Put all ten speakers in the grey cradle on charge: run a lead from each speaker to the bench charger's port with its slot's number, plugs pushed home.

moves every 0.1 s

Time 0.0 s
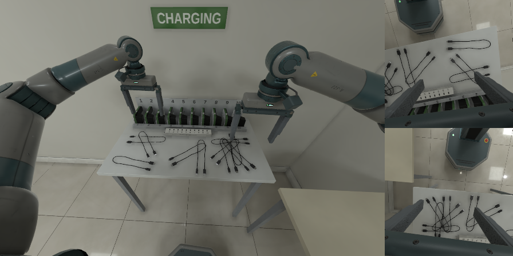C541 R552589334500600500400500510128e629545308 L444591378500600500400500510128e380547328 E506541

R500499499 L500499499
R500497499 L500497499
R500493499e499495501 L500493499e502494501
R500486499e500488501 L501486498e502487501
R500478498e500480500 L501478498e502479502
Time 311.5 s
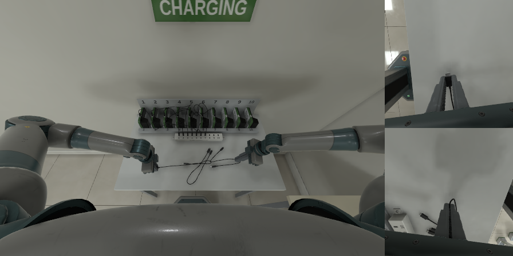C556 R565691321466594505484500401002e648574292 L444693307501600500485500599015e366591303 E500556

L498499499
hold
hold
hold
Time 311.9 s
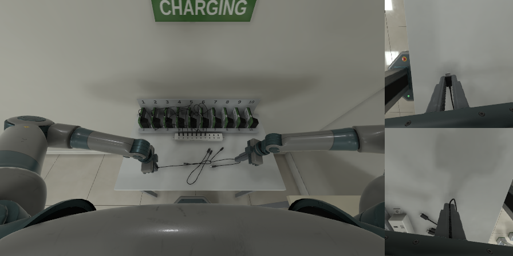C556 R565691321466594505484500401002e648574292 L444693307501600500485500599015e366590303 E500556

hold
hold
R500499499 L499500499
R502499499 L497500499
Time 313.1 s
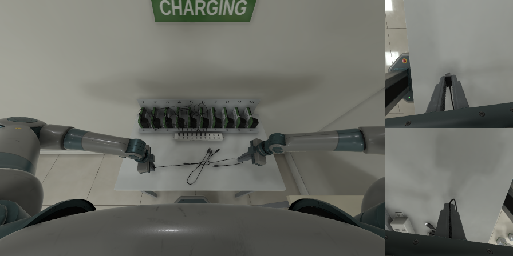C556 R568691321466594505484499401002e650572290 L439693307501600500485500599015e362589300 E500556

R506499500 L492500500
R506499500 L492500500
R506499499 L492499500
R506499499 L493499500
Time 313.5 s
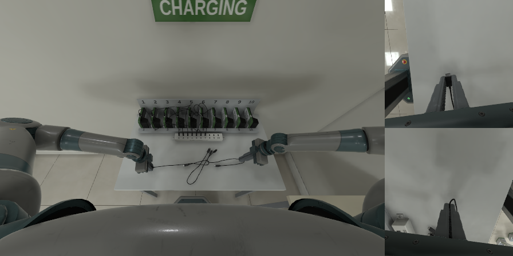C556 R571691321466594505484500401002e650571289 L436693307501600500485500599015e361588299 E500556

R506499499 L493499499
R507499499 L493499499
R507499499e502501495 L492499499
R506499499e503502493 L492499500
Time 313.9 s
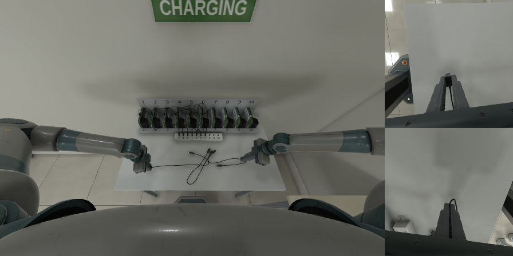C556 R573691321466594505484499401002e651571287 L434693307501600500485500599015e359586297 E500556

R506499498 L492500500
R506499499 L493500500
R506500499 L493500499
R506499499 L493499500
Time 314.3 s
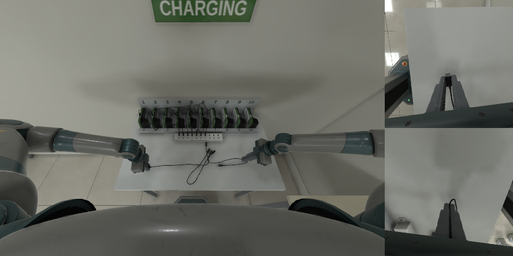C556 R575692321466594505484500401002e652571285 L431693308501600500485500599015e357586296 E500556

R506499499 L492499500
R506499499 L492499500
R506499499 L493500499
R507499499 L494500499
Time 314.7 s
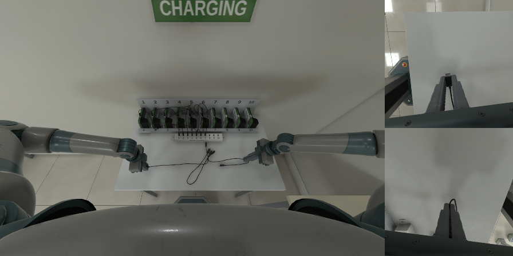C556 R578692321466594505484500401002e653570284 L429693308501600500485500599015e356584294 E500556

R507499499 L495500499
R507499500 L496499499
R506499500 L496499499
R506499500 L496499499
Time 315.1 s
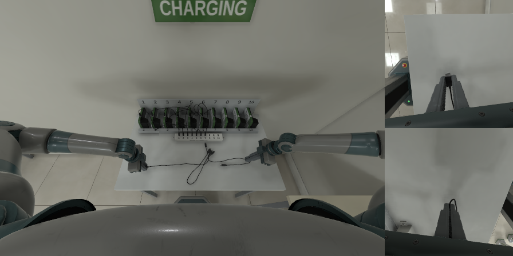C556 R580692321466594505484499401002e654570283 L428693308501600500485500599015e355584293 E500556

R507499499 L495500499
R507499499 L495500499
R507499499 L496499499
R507499499 L497499499
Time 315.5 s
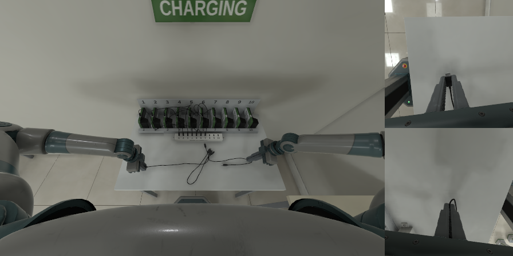C556 R583691321466594505484500401002e655569282 L426693308501600500485500599015e354583292 E500556

R507499499
R507499499
R506499499
R504499499
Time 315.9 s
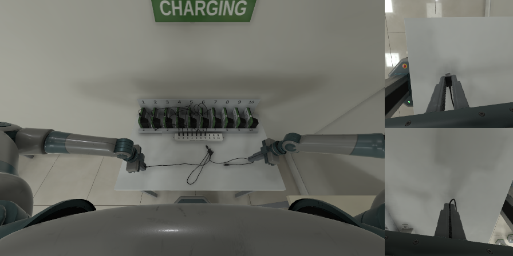C556 R585691321466594505484500401002e655568280 L426693308501600500485500599015e354583292 E500556

hold
hold
hold
hold
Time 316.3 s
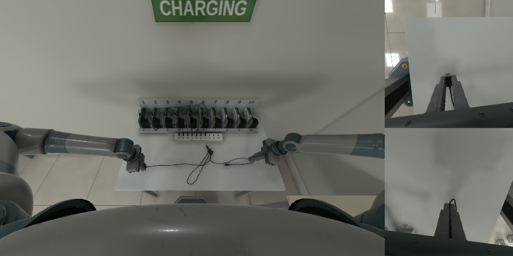C556 R585691321466594505484500401002e655568280 L426693308501600500485500599015e354583292 E500556

hold
L501500500
hold
hold
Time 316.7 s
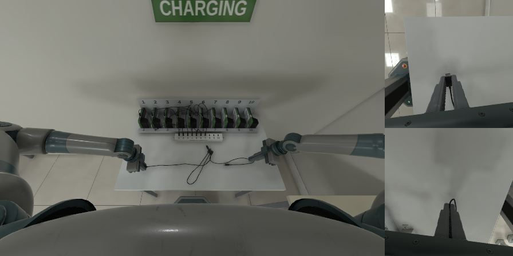C556 R585691321466594505484500401002e655568280 L426693308501600500485500599015e354583292 E500556

hold
R500499499 L499499499
R502499499 L497499499
R505499499 L495499499
R506499499 L493499499
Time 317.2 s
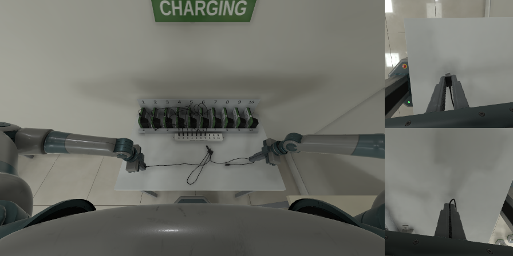C556 R586691321466594505484499401002e656568280 L425693308501600500485500599015e353583292 E500556

R507499499 L492499499
R507499499 L492499500
R507500499 L492500500
R507500499 L493500500
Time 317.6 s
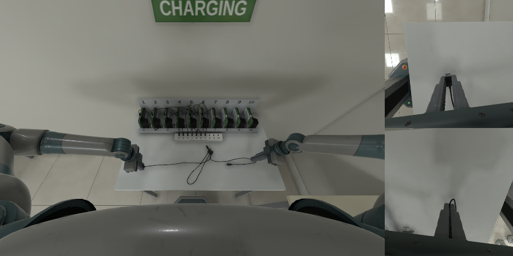C556 R589692321466594505484500401002e656567278 L423693308501600500485500599015e352582290 E500556

R507499499 L493499499
R507499499 L493499499
R507499499 L492499499
R506499499 L492499500e498494500
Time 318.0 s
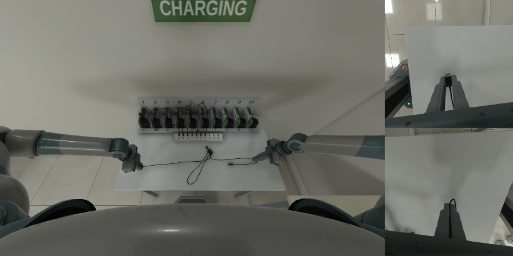C556 R592692321466594505484500401002e657567277 L420693308501600500485500599015e351581289 E500556

R506499499 L492499500
R507499499 L493499500
R507499499 L492500499
R507499499 L492500499
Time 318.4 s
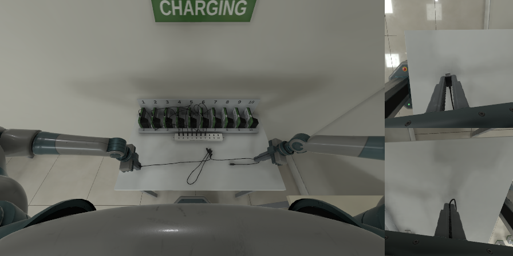C556 R594691321466594505484499401002e658566276 L418693308501600500485500599015e350579288 E500556

R507499500 L492499500
R507499500 L493499500
R507499499 L493499500
R507499499 L492499500
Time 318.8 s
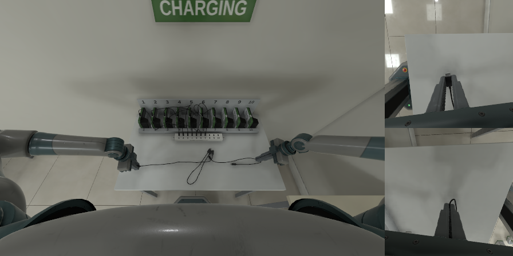C556 R597691322466594505484500401002e658566275 L415693309501600500485500599015e348578286 E500556

R507499499 L492499500
R506499499 L493499499
R507499499 L495500499
R507499499 L496500499
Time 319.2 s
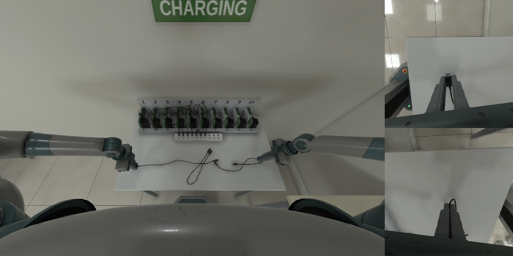C556 R599691322466594505484500401002e659566274 L413693309501600500485500599015e347577285 E500556

R507499499 L496499500
R507500499 L496499500
R506500499 L496499500
R506499499 L496499499
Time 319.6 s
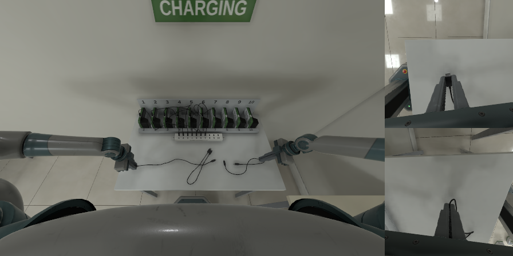C556 R601692322466594505484500401002e659565272 L412693309501600500485500599015e347576284 E500556

R507499499 L496499499
R507499499
R507499499
R507499499
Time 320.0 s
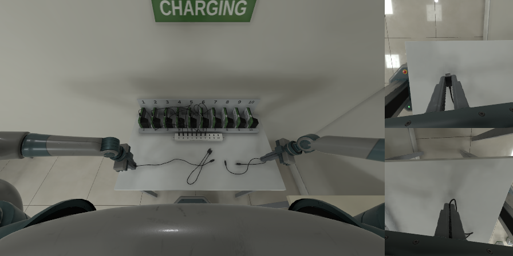C556 R604691322466594505484500401002e659565271 L411693309501600500485500599015e346576283 E500556

R507499499
R505499499
hold
hold
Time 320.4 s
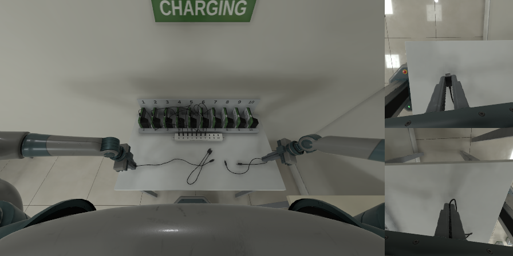C556 R606691322466594505484500401002e660565270 L411693309501600500485500599015e346576283 E500556

hold
R500501499 L503500500500501500500
R500503499 L507501502500503500500
R500506499 L514503506500505500500
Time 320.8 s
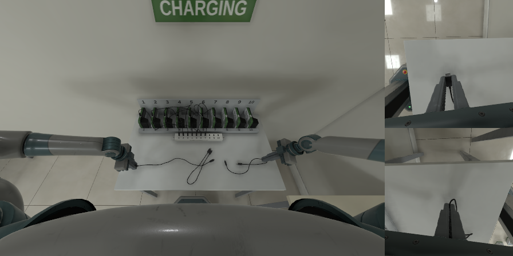C556 R606692322466594505484500401002e660565271 L413693310501600500487500599015e347577285 E500556

R500508499 L520504509500508500500
R500511499 L527505512500511500500
R499513499 L531506514500513501500
R499513499 L533506514500513500500
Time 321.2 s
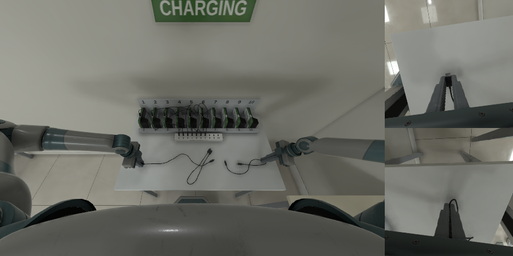C556 R606696322466594505484499401002e659567272 L420695313500600500498500600015e353580293 E500556

R500512500 L533507514500513500500e529510533
R500508499 L529508512500512500500
R499505499 L524509510500510500500
R499502499 L516510506500506500500
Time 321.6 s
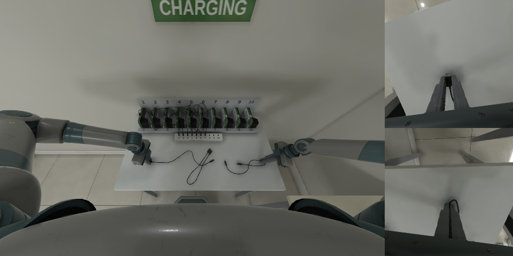C556 R605699321466594505484499401002e658569274 L431698319500600499514501599015e362583303 E500556

L509510503500504499500
L503509501
L500506500
L500503499501500500500
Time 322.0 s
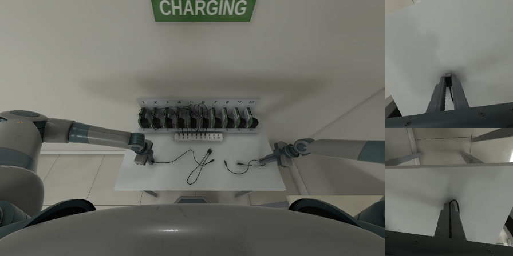C556 R606700322466594505484500401002e658569274 L433701319501600499516501599015e364585305 E500556

R499499499500500500520 L500501499501500500516
hold
L499499499500500500500
L499499499
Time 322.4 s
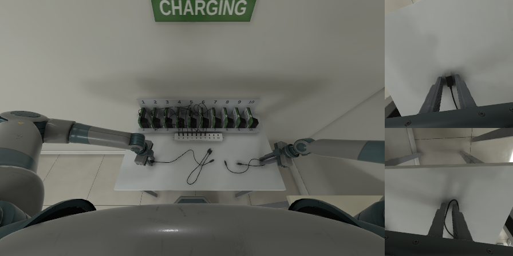C556 R605700322466594505484499401022e657569274 L433701319500600500516500599031e364586304 E500556

hold
hold
R500498499
R500495499 L499496499
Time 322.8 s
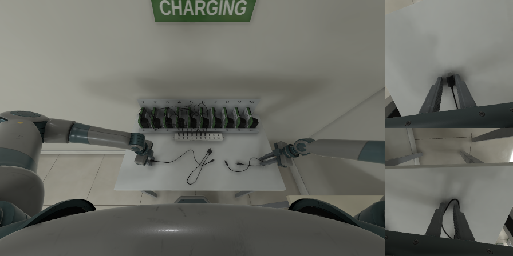C556 R606700321466594505484499401022e657569274 L433701319500600500516500599031e364586304 E500556

R499491499 L499492499500499500500
R499484499 L499485500499495499500
R499477499 L498478500499490497500
R499468499e507483487 L495471502498483494500
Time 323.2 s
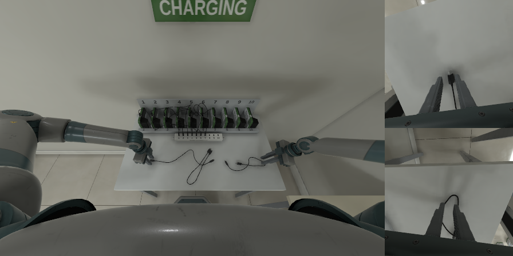C556 R606694321466594505484499401022e659567271 L433696319502600499509501600031e362583303 E500556

R499462499e508481483 L492467502497477492500
R499457499e508482480 L490465504495472491500
R499455498e508483477 L488464506493469490497
R499458499e507484479 L486465507492467490500
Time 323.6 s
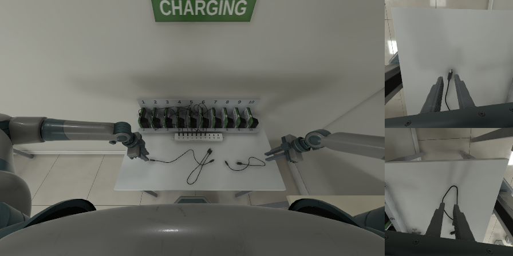C556 R606681322466594505484500401022e662561265 L430685321512599496481506598028e353576295 E500556

R499462499500500500500 L485466508491466490500
R499472499 L484466508490466490500
R499480499 L484466508488467490500
L483467508487468491500
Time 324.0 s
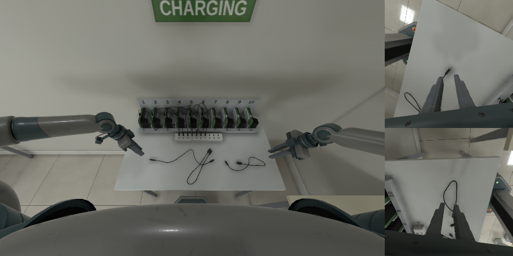C556 R606670322466594506484500401022e664557259 L424672324528596492441524577028e345570285 E500556

R499495499 L483467509486468491500
L483468509485468492500e488484481
L482468510484469492500
L482468509483470493500
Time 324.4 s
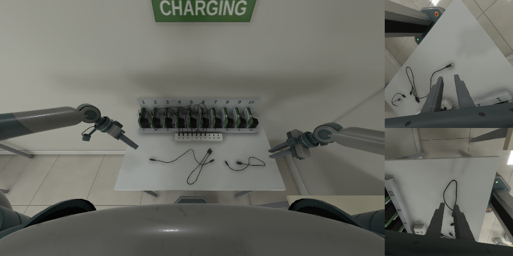C556 R606670322466594505484500401022e664557258 L418661328541590489421542545028e341564277 E500556

L482468509482470493500
L483470508483473493500
L485474507484476494500
L489481505488483495500
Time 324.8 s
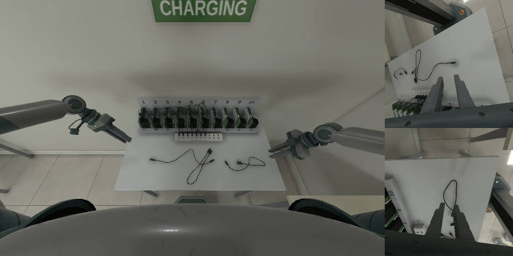C556 R606670322466594505484500401022e664557258 L412651331552584486416554508028e339561272 E500556

R500499499 L493487504492488497500
L496493501
L498496500498497500500
hold
